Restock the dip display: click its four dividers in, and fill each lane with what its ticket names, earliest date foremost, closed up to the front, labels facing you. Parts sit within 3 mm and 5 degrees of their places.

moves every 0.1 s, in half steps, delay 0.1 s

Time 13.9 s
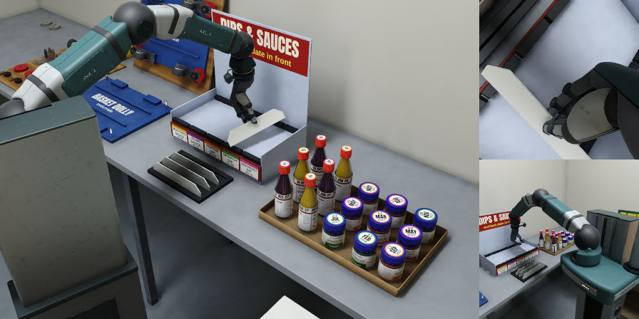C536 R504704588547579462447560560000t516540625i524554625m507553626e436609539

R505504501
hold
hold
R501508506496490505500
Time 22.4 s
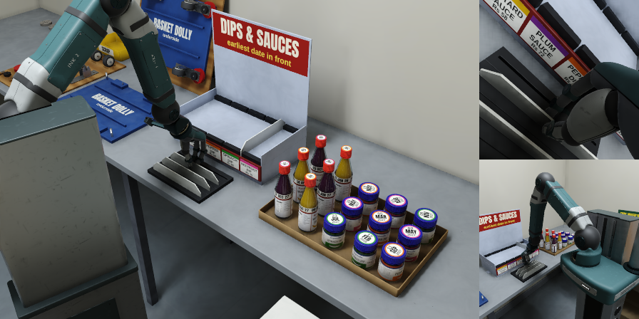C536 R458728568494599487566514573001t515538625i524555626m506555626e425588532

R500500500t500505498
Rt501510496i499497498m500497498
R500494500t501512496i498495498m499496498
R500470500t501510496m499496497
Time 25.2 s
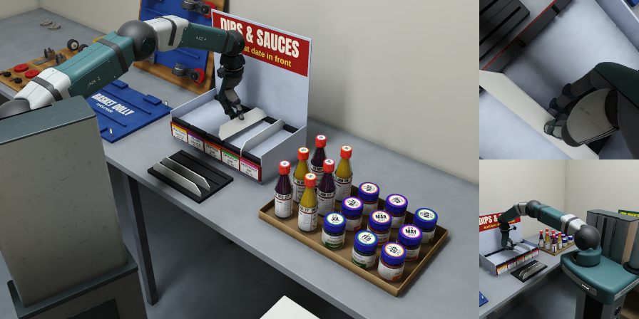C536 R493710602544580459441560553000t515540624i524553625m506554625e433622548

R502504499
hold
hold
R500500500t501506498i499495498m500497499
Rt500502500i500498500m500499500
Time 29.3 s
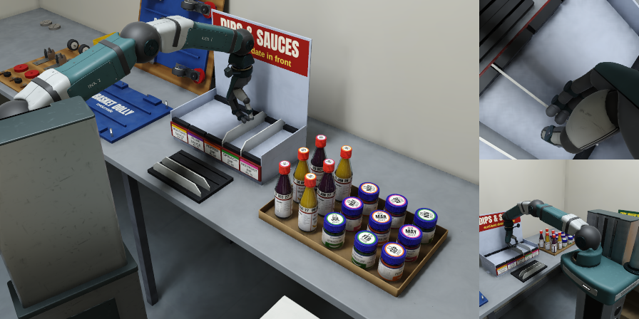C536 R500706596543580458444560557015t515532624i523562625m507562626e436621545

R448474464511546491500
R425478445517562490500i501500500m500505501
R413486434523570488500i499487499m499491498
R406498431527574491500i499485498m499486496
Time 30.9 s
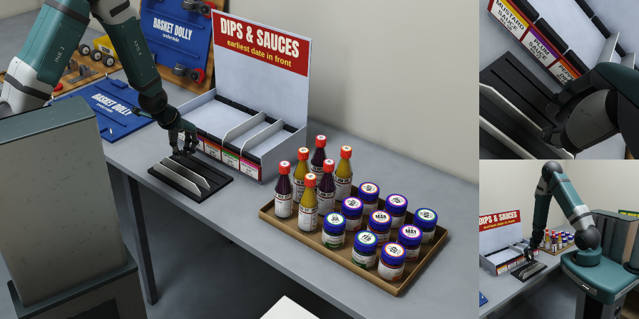C536 R452715562494599487566514573015t515532624i524562626m507562626e416577524

R501502502
R500524500
R500552500
R501560502
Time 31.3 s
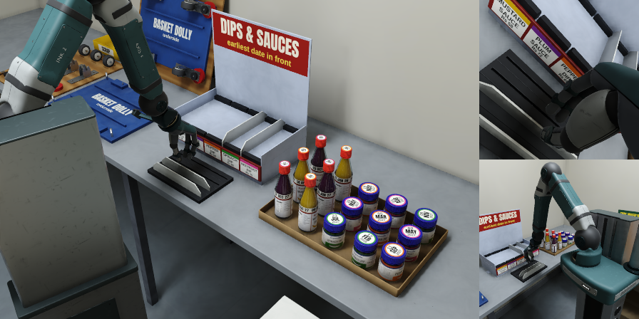C536 R452719562494599487566514573015t515532624i524562626m507562626e418578525

R499548503
R498528501
hold
hold
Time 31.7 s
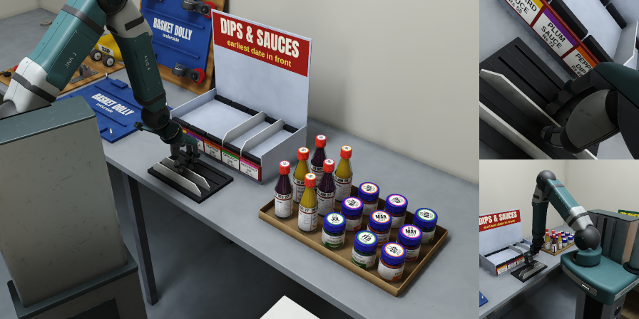C536 R452728562494599487566514573015t515532624i524562626m507562626e423586531

hold
Rt500502501i500495500m500496500
Rt500503501i499494500m500494500
Rt500504500i499494500
Rt500506500i500493500m500494500
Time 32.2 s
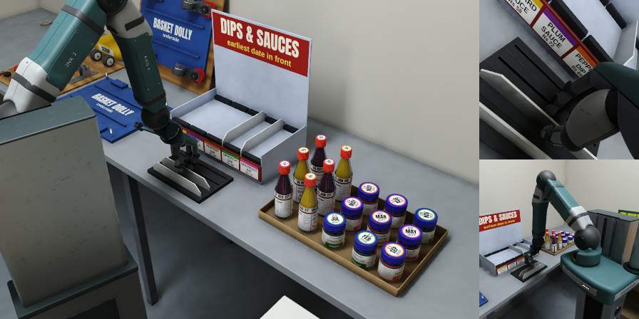C536 R452728562494599487566514573011t515533625i524559626m507559626e423586531

Rt500506500i500494500m500494500
Rt500506500i500495500m500495500
Rt500503499i499497499m500499499
Rt501507497i499495498m499498498
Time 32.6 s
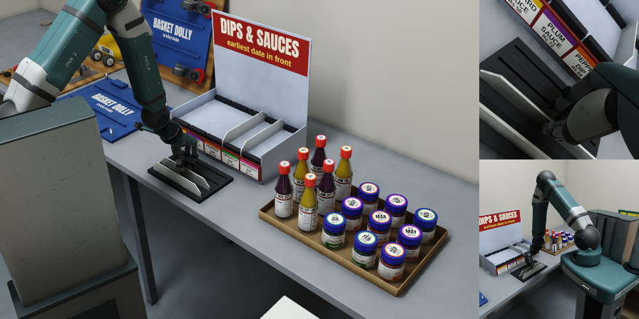C536 R452728562494599487566514573001t515538625i524553627m507553626e423586531

Rt501511495i499495497m499496497
Rt502514495i499496498
R499498498i499497498
R499474498t501512496i499497498
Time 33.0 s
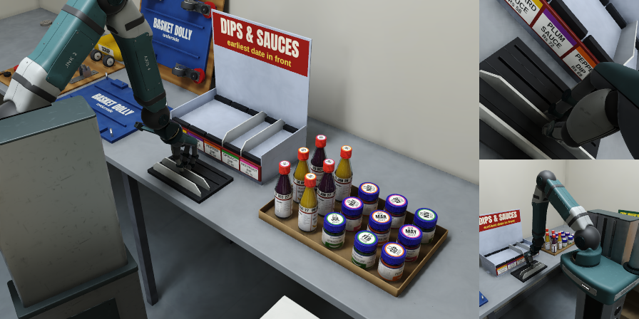C536 R452728562494599487566514573000t515537625i524551626m506552624e423586531

R500442500500498500500i499497498
R503412512489480497500
R509392530475456497500
R525400560467436496500
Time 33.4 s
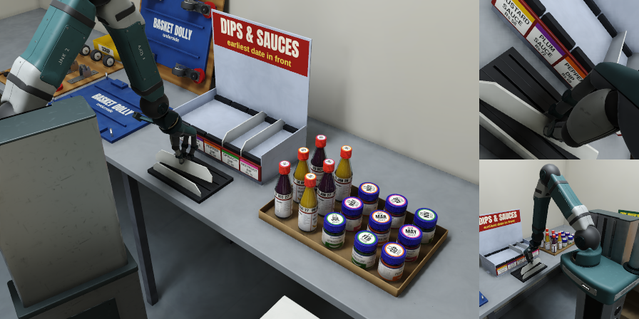C536 R452717563496599484562515577000t514538624i523550625m506553625e417578525

R538420589463424497500
R548444609464418498500
R552464616465418500500
R553484618468418501500
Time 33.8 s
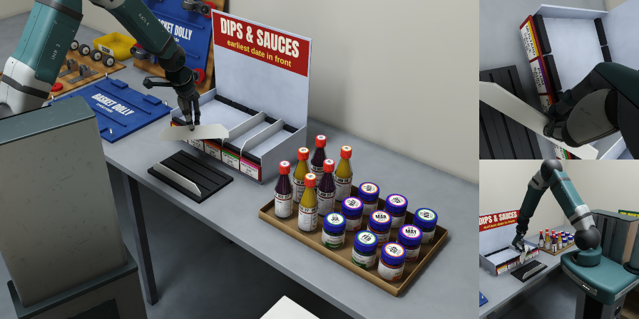C536 R460699579513591461517536592000t514538624i523550625m506553625e412576526

R553498618471418502500
R550514610474422504500
R546526596480430505500
R533536569484444505500
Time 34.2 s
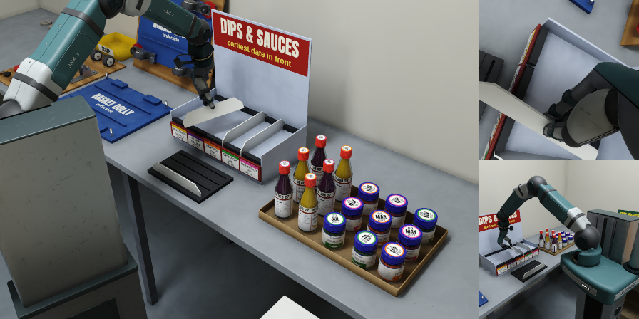C536 R472698603537582457464556575000t514538624i523550625m506553625e420595544

R520540541489458505500
R510528520495476503500
R504510507
R501498502502498499500t503512496i500499499m500495498
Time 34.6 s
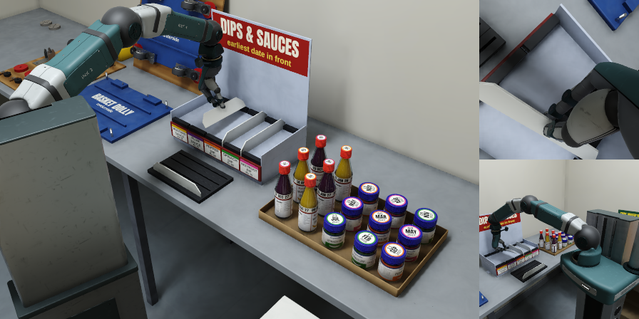C536 R478705614547580462441560554000t514538624i523550625m506553625e424615553

hold
hold
R501502502505506497500
R501506506510514494500
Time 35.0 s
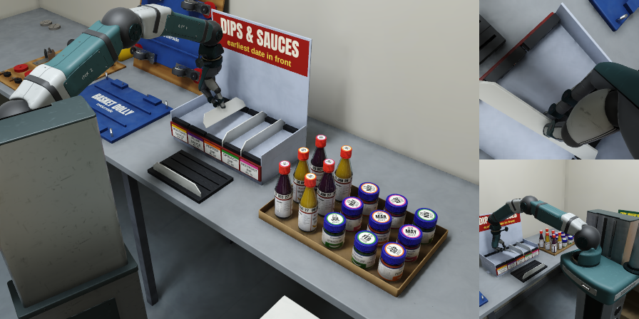C536 R478705614547580463441560554000t514538624i524550625m507553625e424615553

R500506507512516493500
R500506507510516494500
R500510504507510496500
R502514499503504498500
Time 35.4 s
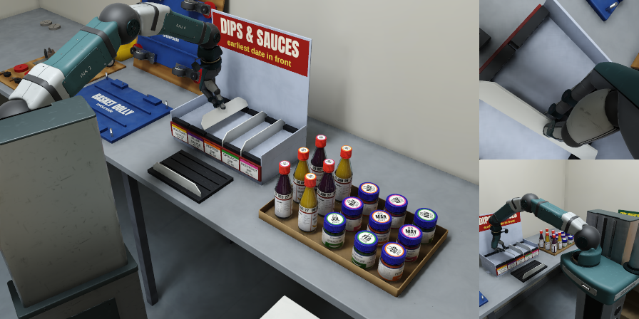C536 R478707615547581464449558564000t514538624i524550625m507553625e424612552

R501514497
R502510499
R502506499
hold
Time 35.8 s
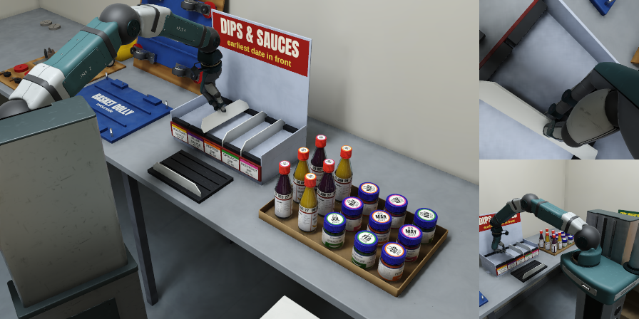C536 R478709615547581465451557566000t514538624i524550625m507553625e424613552

hold
hold
Rt502507498i500501500m499497498
R502498499498500501500t500501500i500500501m500499500
R503498498497500502500t500498500i500502501m500502500
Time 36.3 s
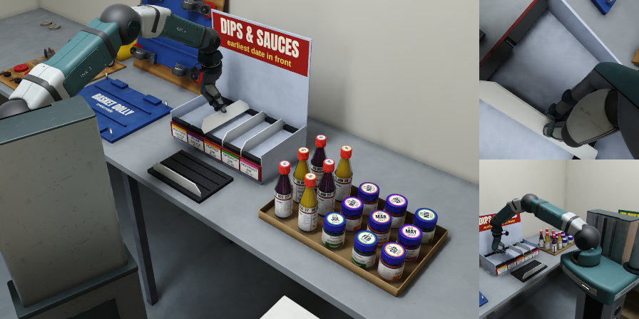C536 R478710615547581465451557566000t514538624i524550625m506553625e424613552

R505500497497498502500t500496500i500505501m500504500
R508500493495496503500t500493500i500509501m500508500
R511500491491496505500t501495500i500510500
R514500492491496505500t501499500i500506499m500504500
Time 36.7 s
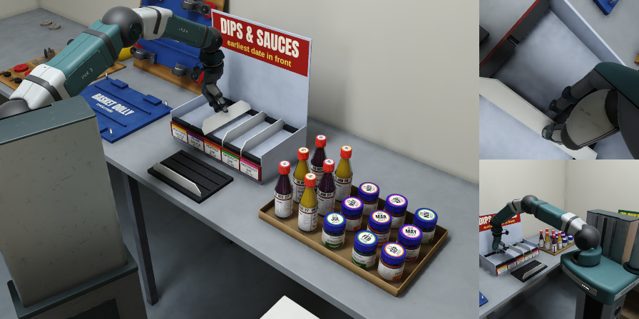C536 R479709614546581463449558563008t514533625i524555627m506557625e425615552

R512500493491496505500i500502499
R510500494493496504500
R509500495495498503500t500501500
R507498496495498503500
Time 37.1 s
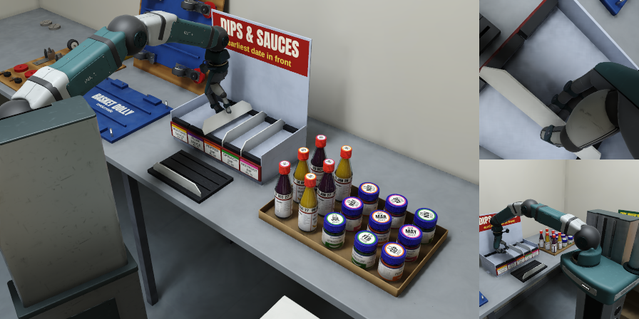C536 R482709612544580459445560558014t515532625i524561626m506561625e427620553

R504498495
R502500496
R502500499500500500500
hold
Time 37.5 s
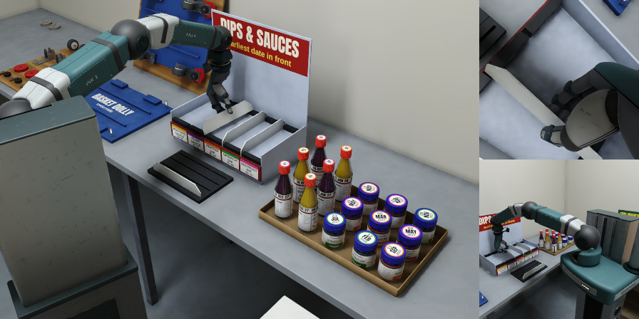C536 R483709612543580458443560556013t515533625i524561626m506561625e428623553

hold
R499498503t500506500i500494500m500495500
R498498504
R495498503500498500500t500506500i500493500m500495500
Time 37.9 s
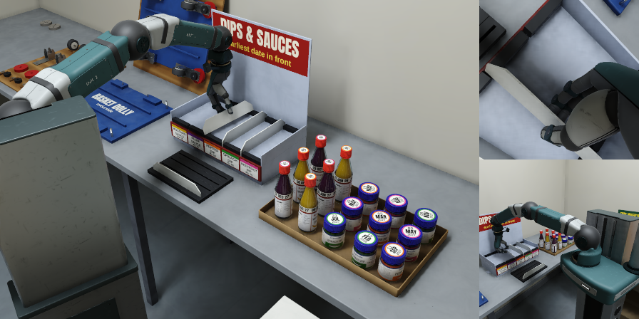C536 R483709612543580458443560556011t515534625i524560626m506560625e428623553

R495500503t500506499i500493499m500495500
Rt500501499i500498499m500495500
Rt500503499i499497499m500499500
Rt501507498i499496499m500499499
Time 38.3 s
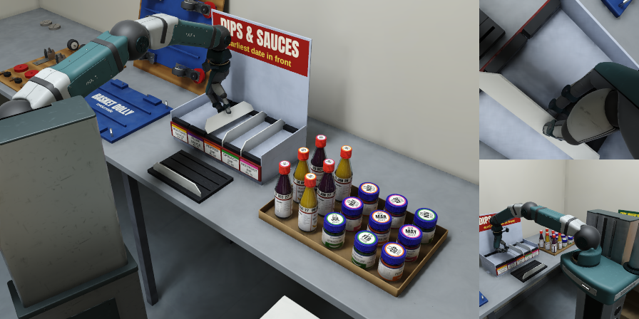C536 R482709612543580458443560556000t515538625i524554626m506554626e428623553

R500498500t501511497i499494498m500498498
R500494500t501512496i498493497m499496497
R498492501m499495497
R490490503498498501500i498494498
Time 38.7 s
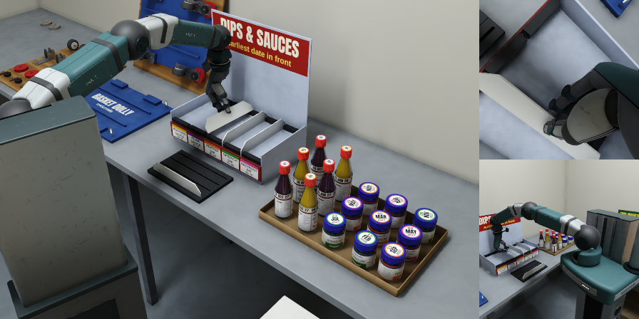C536 R482709613543580458443560556000t515540624i524553626m506554625e428623553

R484488508
R482488509498498501500
R484490508498498501500
R490494503498498501500
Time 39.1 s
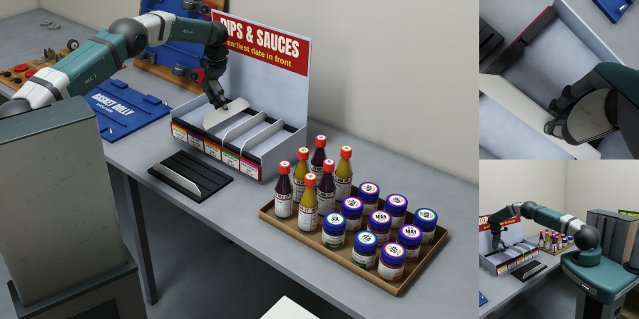C536 R480706614543580458442560555000t515540624i524553626m506554625e426622554

hold
hold
R500510504505502497500
R500520507509506495500
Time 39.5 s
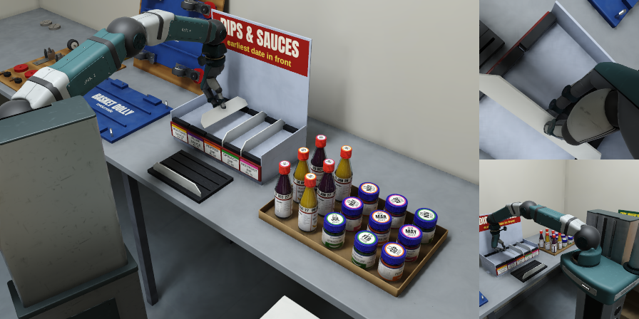C536 R478706614543580458441560554000t515540624i524553626m506554625e426622554

R500520504507504496500
R500516500503502498500
R502512499
R502510499
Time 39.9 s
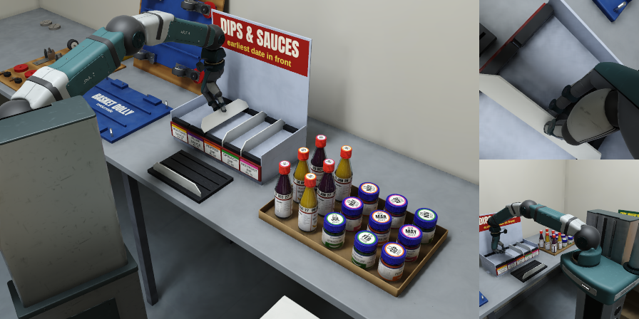C536 R479710615545580460444560558000t515540624i524553626m506554625e425621554

hold
hold
hold
Rt501505499i499497499m500498499
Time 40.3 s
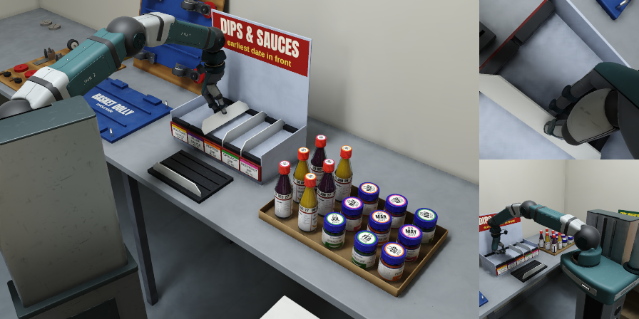C536 R479711615545580460444560558000t515540624i524553626m506554625e426621554

R502500499t500499500i500499500m500499500
R503500498t500498500i500502500m500502500
R504500495498500501500t500496500i500505500m500504500
R506498491t500494500i501509500m500507500
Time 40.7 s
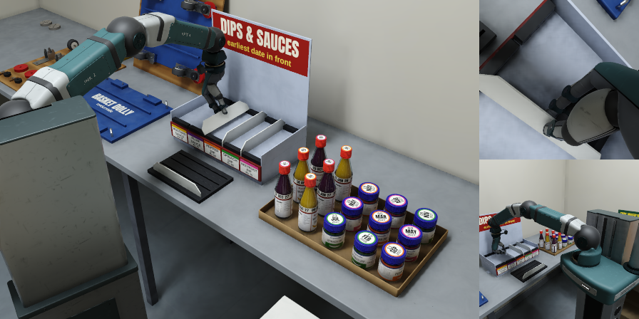C536 R479711615545580460444560558001t514538625i524554626m506555625e426621554

R508498490498500501500i500507500m500505500
R509498492498500501500t501497500i500503499m500502500
R509500492497500502500
R509500492
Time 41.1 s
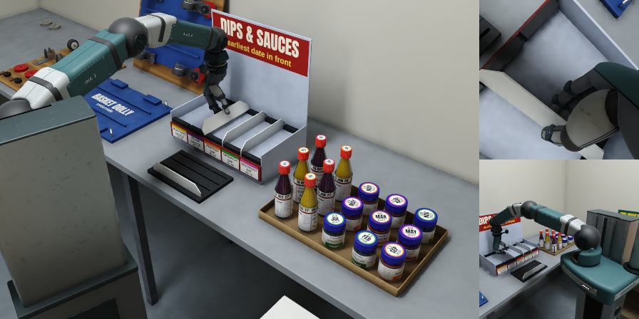C536 R481711613544580459444560557014t514533625i524561626m506561625e427622553

R508500493498498501500
R504498495
R502498496
hold
